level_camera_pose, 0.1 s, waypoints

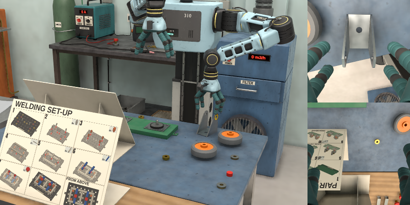R 4 311 1492, 0 100 0, 91 0 -41, 112, tips 19 -66 131, 19 66 131, -19 66 131, -19 -66 131. L 243 581 1618, 0 100 0, -76 0 65, 73, tips 19 45 131, 19 -45 131, -19 -45 131, -19 45 131. Base. Camera 1495, 0 33 95, 100 -1 0
R501578623500600500591500459112t500500500i500500500m500500500r500500500 L561645654500600500424500565073t500500500i500500500m500500500r500500500 B500500500

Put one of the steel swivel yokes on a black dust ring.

L561649654500600500424500565074t500499500m500501500r500499500
